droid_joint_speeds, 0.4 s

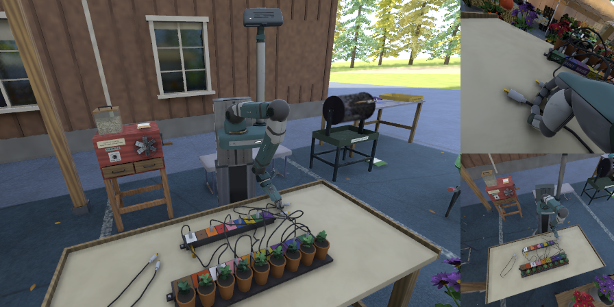R joints -26 73 135 -69 27, 353 174 -4, -1 30 -95, 100 8 2, 0, tips 18 35 106, 20 50 108, 7 45 63. Torso joints 792. Base. Camera 1317 -181 712, -93 10 -37, 13 99 -5

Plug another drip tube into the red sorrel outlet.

[0.00, 0.00, -0.01, 0.00, 0.00, 1.00, 0.000, -0.004, 0.004, -0.001, 0.003, 0.004, 0.000, 0.000, 0.000, 0.000, 0.000, 0.000, 0.000]
